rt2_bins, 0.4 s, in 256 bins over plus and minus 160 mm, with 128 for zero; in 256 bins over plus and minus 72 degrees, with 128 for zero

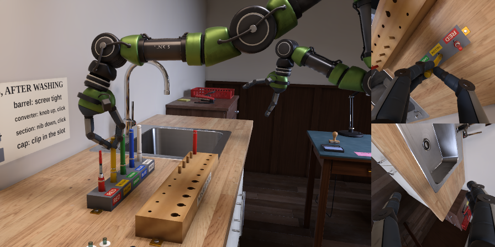R 393 -338 202, 67 -27 -70, 64 -26 72, 126, tips 0 -75 146, 12 74 147, -12 74 147. L 718 308 144, -20 -19 -96, 70 66 -28, 0, tips 0 8 144, 12 -6 146, -12 -11 147. Base. Camera 306 1034 365, 27 -94 -20, -96 -28 2

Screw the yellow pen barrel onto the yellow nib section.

0 128 128 128 128 128 128 0 128 128 128 128 128 128 128 128 128 128 127 128 128 127 106 255 128 128 128 128 128 128 128 128 128 128 128 128
